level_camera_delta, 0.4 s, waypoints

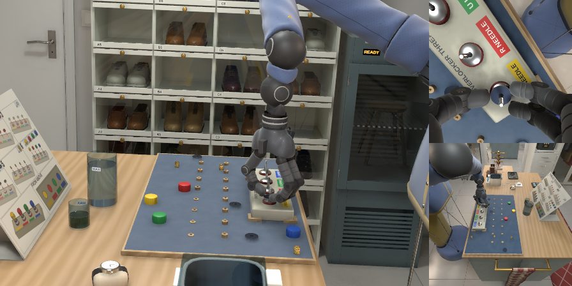R 157 554 1411, 0 100 0, 75 0 -66, 24, tips 0 -25 159, 15 21 160, -15 22 160. Camera 610, 1 29 96, 100 -4 0

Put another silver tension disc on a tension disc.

R500493501500500500505t500498500i500504500m500503500
